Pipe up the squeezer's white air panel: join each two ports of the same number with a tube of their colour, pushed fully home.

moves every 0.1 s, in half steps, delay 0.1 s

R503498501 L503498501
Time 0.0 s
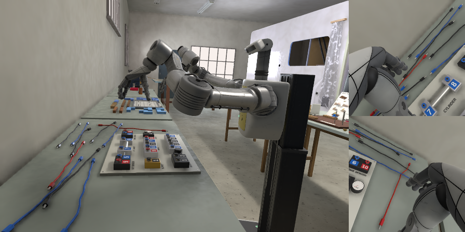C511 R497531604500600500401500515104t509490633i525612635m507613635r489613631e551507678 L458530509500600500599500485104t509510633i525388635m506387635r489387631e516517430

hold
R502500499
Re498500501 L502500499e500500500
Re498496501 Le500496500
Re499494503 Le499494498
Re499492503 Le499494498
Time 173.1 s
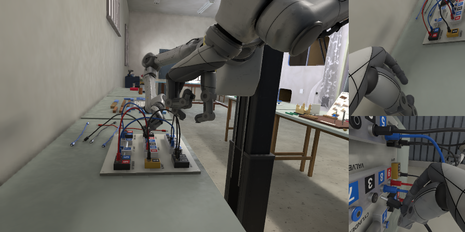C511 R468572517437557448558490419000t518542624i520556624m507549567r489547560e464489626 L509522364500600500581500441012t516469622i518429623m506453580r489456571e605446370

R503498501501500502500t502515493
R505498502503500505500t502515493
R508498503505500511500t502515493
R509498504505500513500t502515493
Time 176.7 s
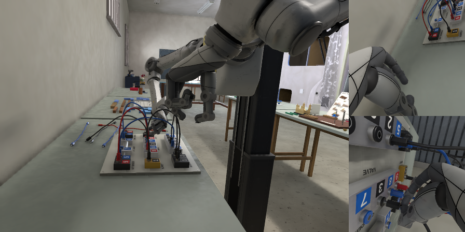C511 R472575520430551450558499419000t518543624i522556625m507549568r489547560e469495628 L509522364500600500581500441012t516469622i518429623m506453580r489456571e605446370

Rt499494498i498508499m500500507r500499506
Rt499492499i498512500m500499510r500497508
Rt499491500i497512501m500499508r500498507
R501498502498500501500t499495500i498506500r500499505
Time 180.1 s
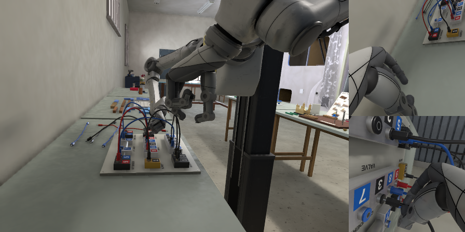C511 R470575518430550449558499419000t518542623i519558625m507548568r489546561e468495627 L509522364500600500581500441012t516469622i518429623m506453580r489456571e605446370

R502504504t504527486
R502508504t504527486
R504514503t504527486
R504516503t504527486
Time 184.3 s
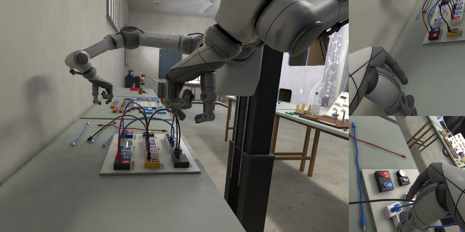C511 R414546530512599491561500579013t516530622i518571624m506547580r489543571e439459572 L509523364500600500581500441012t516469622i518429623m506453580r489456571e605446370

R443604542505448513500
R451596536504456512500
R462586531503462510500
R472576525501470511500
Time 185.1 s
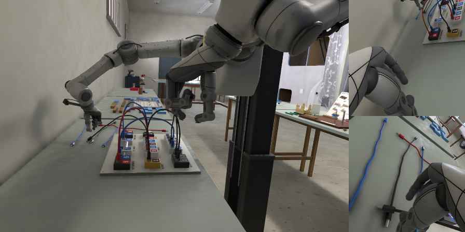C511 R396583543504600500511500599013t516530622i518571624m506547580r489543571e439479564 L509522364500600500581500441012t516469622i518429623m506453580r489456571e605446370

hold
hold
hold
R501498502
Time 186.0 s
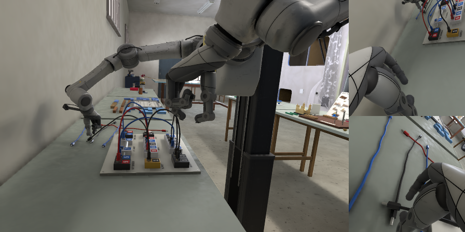C511 R396587543508600499509500600013t516530622i518571624m506547580r489543571e440484562 L509522364500600500581500441012t516469622i518429623m506453580r489456571e605446370

R508512503498500496500i500499500
R508508503t501507498i501493497m500500499r500500499
Rt500501500i500498500m500500501r500501500
R504500503t500502500i500498500m500500501
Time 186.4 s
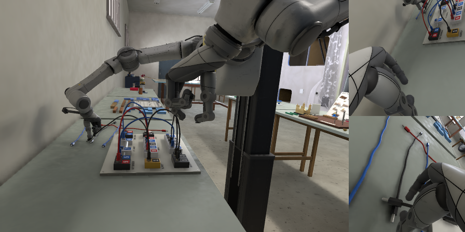C511 R397590542512599499510500600009t517532622i518569623m506547580r489543571e440487561 L509522364500600500581500441012t516469622i518429623m506453580r489456571e605446370

Rt500508498i501492497m500500498r500500498
Rt500500501i500499500m500501500r500499500
Rt500502501i500498501
Rt500502501i500499502
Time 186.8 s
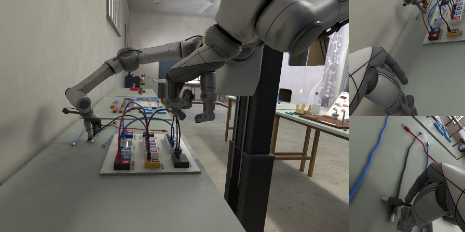C511 R398590542512599499510500600001t518538621i519563622m507547578r489543570e440487561 L509522364500600500581500441012t516469622i518429623m506453580r489456571e605446370

Ri500496501m500500501
Rt501505500i501495500
Rt501504500i501495500
Rt501504501i501495500
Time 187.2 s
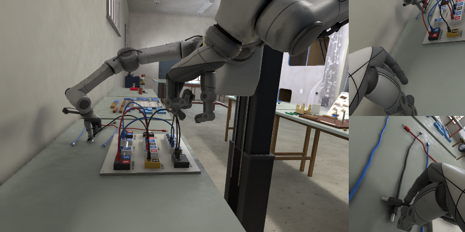C511 R398590542512599499510500600000t518540622i519562624m507547580r489543571e440487561 L509522364500600500581500441012t516469622i518429623m506453580r489456571e605446370

Rt501505500i500494499
Rt501506500i500493499
Rt501507497i501492496r500501500
Rt502517492i504483490m500500497r500501498
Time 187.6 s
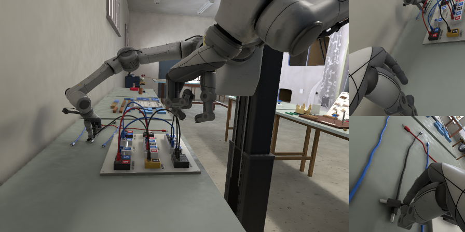C511 R398590542512599499510500600000t518542624i519560626m507547580r489543571e440487561 L509522364500600500581500441012t516469622i518429623m506453580r489456571e605446370

Rt504526486i506475483r500500497
Rt504528485i506473481m500500496r500500497
Rt504528485m500500497r500500497
Rt504528486m500500497r500500497
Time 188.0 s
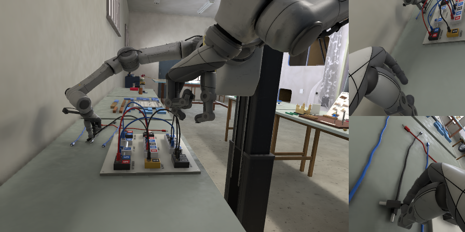C511 R398590542512599499510500600000t518543623i519559625m507547577r489543568e440487561 L509522364500600500581500441012t516469622i518429623m506453580r489456571e605446370

Rt504528486m500500497r500500497
Rt504527485m500500497r500501497
Rt504527485m500500497r500501497
R501496502t504527485m500500497r500501497
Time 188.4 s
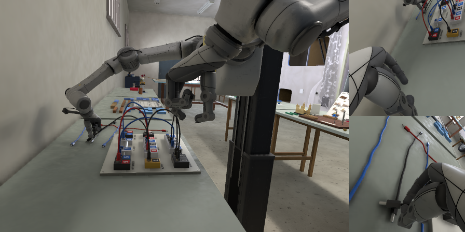C511 R398590542512599499510500600000t518543623i519560625m507547573r489544564e440487561 L509522364500600500581500441012t516469622i518429623m506453580r489456571e605446370

R502478504499502498500t504527485m500500497
R505456506500506496500t504527485m500501497r500501498
R523442515499516489500t504527485
R548440525498526483500t504527485m500501499r500502499
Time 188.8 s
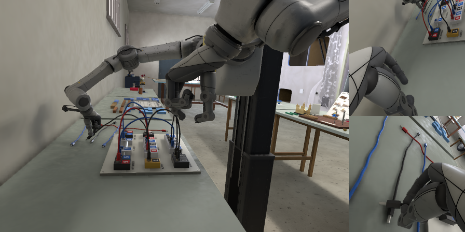C511 R398586543513599499512500599000t518543623i519560625m507547569r489545561e440484563 L509522364500600500581500441012t516469622i518429623m506453580r489456571e605446370

R577448533495536476500t504527485e498468559
R596458534494544470500t504527485
R607464525493548468500t504527485
R613468515492550471500t504527485
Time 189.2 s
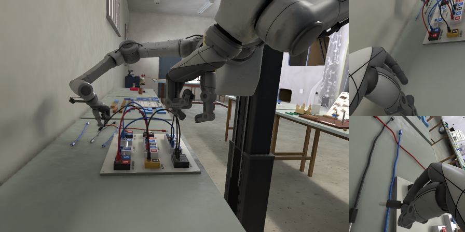C511 R413575548527596491536499593000t518543623i519560625m507548568r489547560e440476576 L509522364500600500581500441012t516469622i518429623m506453580r489456571e605446370

R615468505488550472500t504527485
R616470500488548472500t504527485
R617470497487548475500t504527485e531502588
R618472494486550478500t504527485 Le492494497
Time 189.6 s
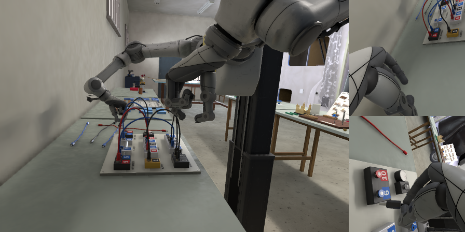C511 R437568548538588472566495575000t518543623i519560625m507548568r489547560e445476596 L509522364500600500581500441012t516469622i518429623m506453580r489456571e605446370

R619472491486550478500t504527485
R619474487485550479500t504527485
R621478486481550480500t504527485
R620480484480548483500t504527485
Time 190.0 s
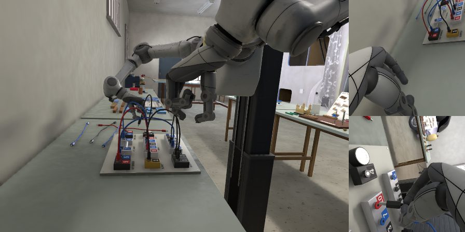C511 R462562545536579451587490548000t518543623i519560625m507548568r489547560e455475616 L509522364500600500581500441012t516469622i518429623m506453580r489456571e605445370

R615488480478546484500t504527485
R610498474475544486500t504527485
R594512473474538488500t504527485e566542556
R579526474476530492500t504527485e552548536
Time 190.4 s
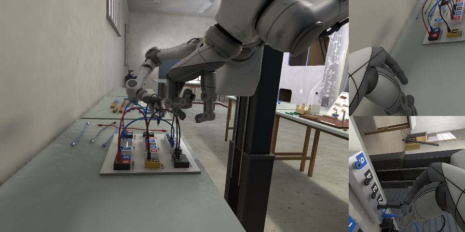C511 R486559539523567430597485518000t518543623i519559625m507548568r489547560e470480634 L509522364500600500581500441012t516469622i518429623m506453580r489456571e604445370

R555538481481520494500t504527485
R537544488487514497500t504527485
R520542495493508499500t504527485
R511532499t504527485
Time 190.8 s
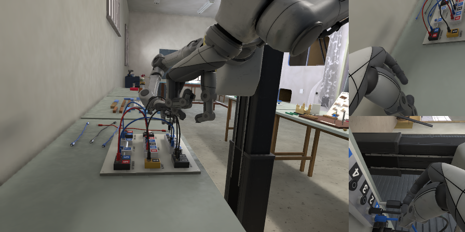C511 R498566534513556418598482504000t518543623i519559625m507548568r489547560e479490639 L509522364500600500581500441012t516469622i518429623m506453580r489456571e604445370

R504516500t504527485
R503506501t504527485
Rt504527485
Rt504527485
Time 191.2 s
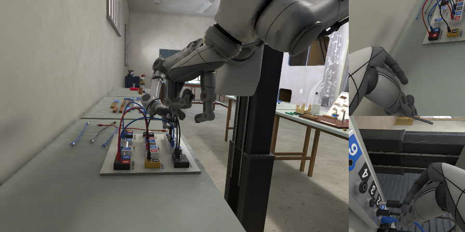C511 R499570533512555417598482503000t518543623i519559625m507548568r489547560e480494638 L509522364500600500581500441012t516469622i518429623m506453580r489456571e604445370

R501498502t504527485
Rt504527485
Rt504527485
Rt504527485
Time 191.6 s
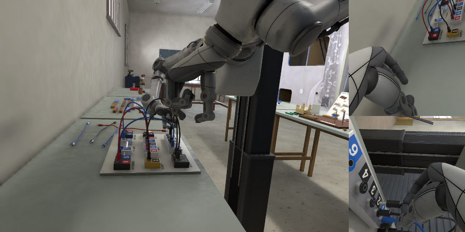C511 R499570533512555418598482503000t518543623i519559625m507548568r489547560e479494638 L509522364500600500581500441012t516469622i518429623m506453580r489456571e604445370

R501502502t504527485
R499508503501500497500t504527485
R499510503503500496500t504527485
R501508502t504527485
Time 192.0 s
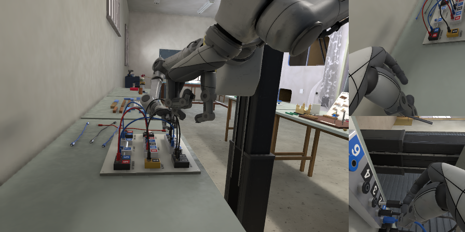C511 R498572533513555418598481503000t518543623i519559625m507548568r489547560e479495638 L509522364500600500581500441012t516469622i518429623m506453580r489456571e604445370

R501506502t504527485
R502504504t504527485
R502506504t504527485
R501508502t504527485
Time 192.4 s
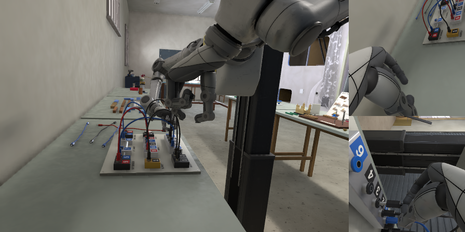C511 R498573533513556418598481503000t518543623i519559625m507548568r489547560e479496637 L509522364500600500581500441012t516469622i518429623m506453580r489456571e604445370

Rt504527485
R503500501t504527486
R503500501t504527486
Rt504527485
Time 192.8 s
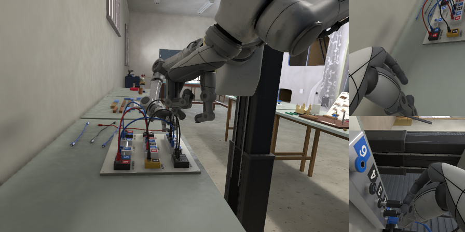C511 R498574533513556418598481503000t518543623i519559625m507548568r489547560e479496637 L509522364500600500581500441012t516469622i518429623m506453580r489456571e604445370

Rt504527485
R501502502t504527485
R501508502t504527486
R503512501t504527486
R503516501t504527486
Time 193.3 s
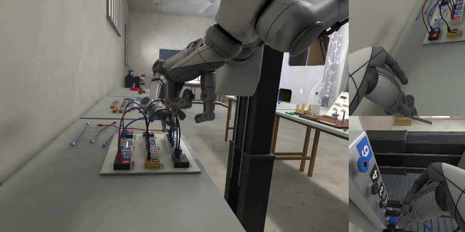C511 R498575533513556418598481503000t518543623i519560625m507548568r489547560e479497637 L509522364500600500581500441012t516469622i518429623m506453580r489456571e604445370

R501516502t504527485
R499516503t504527486
R501512502t504527486
Rt504527486i506473482
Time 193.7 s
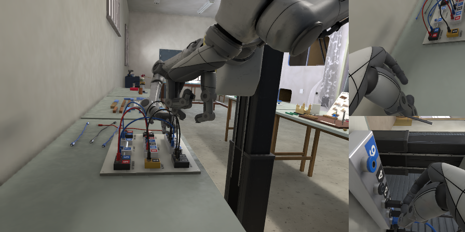C511 R498577533514556418598481503000t518543623i519560625m507548568r489547560e479499636 L509522364500600500581500441012t516469622i518429623m506453580r489456571e604445370

Rt504527486
Rt504527486
Rt504527486
R501506502t504527486
R501498502t504527486
R501494502t502523489i505476485m500500501r500499501
Rt501510494i503489492m500498503r500498504
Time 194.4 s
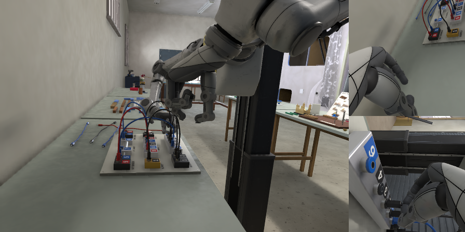C511 R498577533513556418598481503000t518543623i519559625m507548568r489547560e479498636 L509522364500600500581500441012t516469622i518429623m506453580r489456571e604445370

Rt499494498i500505497m500500506r500499506
Rt498488499i498511498m500501508r500497508
Rt498486501i497512500m500501508r500498509
Rt499491501m500500506r500499506
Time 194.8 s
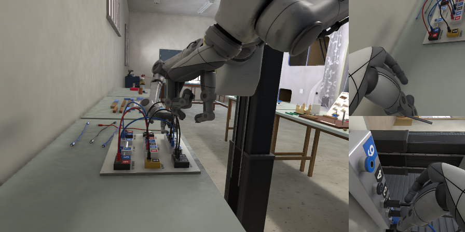C511 R498577533513556418598481503006t517535622i519567623m507548576r489544568e479498636 L509522364500600500581500441012t516469622i518429623m506453580r489456571e604445370

Rt500498500i500502500m500500502r500500502
Ri500499500m500499501
R499492512t500501500
R495482530503500501500
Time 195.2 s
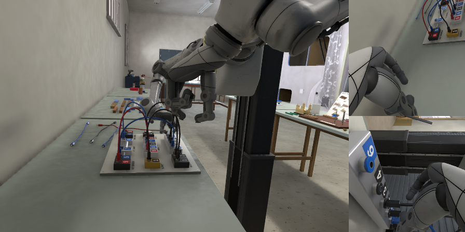C511 R498576534513556418598481503013t516530622i518571623m507547580r489543572e479498637 L509522364500600500581500441012t516469622i518429623m506453580r489456571e604445370

R486472552507498501500
R475464571514494502500
R461458587524490503500e499416516
R449458598533486503500e494406510
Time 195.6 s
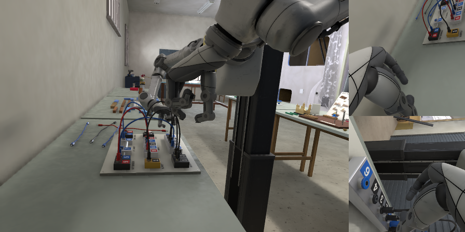C511 R494570546515563423598482504012t516531622i518571623m507547580r489543572e481488641 L509522364500600500581500441012t516469622i518429623m506453580r489456571e604445370

R440462600538484505500
R440468593541484506500
R445474582541486506500
R453480571538486505500
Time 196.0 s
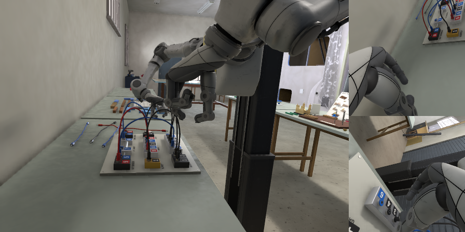C511 R482563567518582445598484509012t516531622i518571623m507547580r489543572e481471643 L509522364500600500581500441012t516469622i518429623m506453580r489456571e604445370

R460484558532488506500
R467488546528490506500
R478492531520494503500
R489498514
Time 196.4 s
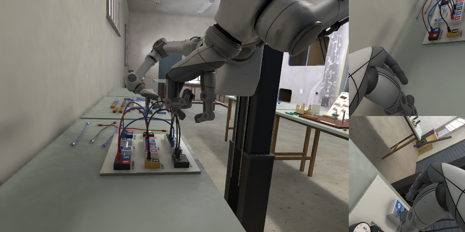C511 R473560580518592466598486513012t516531622i518571623m507547580r489543572e479464641 L509522364500600500581500441012t516469622i518429623m506453580r489456571e604445370

R498500505
hold
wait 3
R502500499
hold
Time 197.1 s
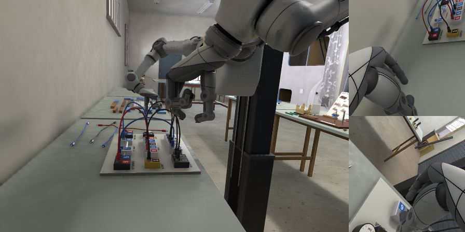C511 R473560581519593468598485514012t516531622i518571623m507547580r489543572e478463641 L509522364500600500581500441012t516469622i518429623m506453580r489456571e604445370

hold
hold
B500496500
B500486500
R502500504 B500472500
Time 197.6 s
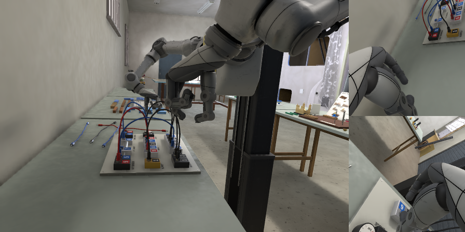C511 R473560581519593468598485514012t516531622i518571623m507547580r489543572e478464641 L509523364500600500581500441012t516469622i518429623m506453580r489456571e604445371

B499459499
B499449499
B499442499
B499439500
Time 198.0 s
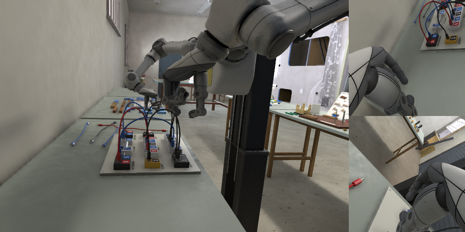C511 R471560597518593468598485513012t516531622i518571623m507547580r489543572e476464657 L506522381500600500580500441012t516469622i518429623m506453580r489456571e602444387

B499441500
B500448500
B500458499
B500470499
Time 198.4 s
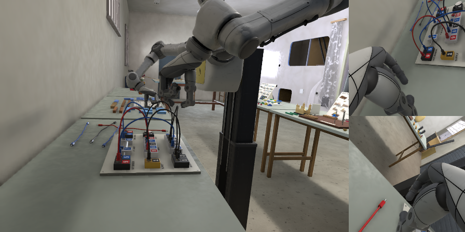C511 R467561623518593467598485514012t516531622i518571623m507547580r489543572e473464682 L503522407500600499580500441012t516469622i518429623m506453580r489456571e598445411

B500484500
hold
hold
hold
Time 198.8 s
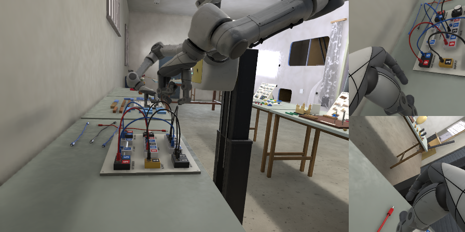C511 R466561631518593467598485513012t516531622i518571623m507547580r489543572e471464690 L501522415500600499580499441012t516469622i518429623m506453580r489456571e597445420

hold
hold
hold
hold
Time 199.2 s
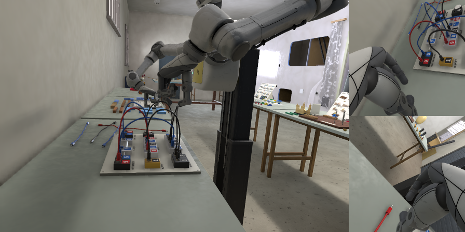C511 R466560630518593468598485513012t516531622i518571623m507547580r489543572e472464690 L502522414500600500580500440012t516469622i518429623m506453580r489456571e597445419

hold
hold
R500498500
R484496499508500503500
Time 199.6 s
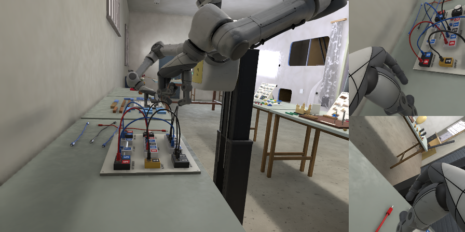C511 R466561630518593468598485513012t516531622i518571623m507547580r489543572e472464690 L501522414500600500580500440012t516469622i518429623m506453580r489456571e597445419

R463496498517498507500
R445502497527498509500
R432512494535500511500
R419528494544502511500
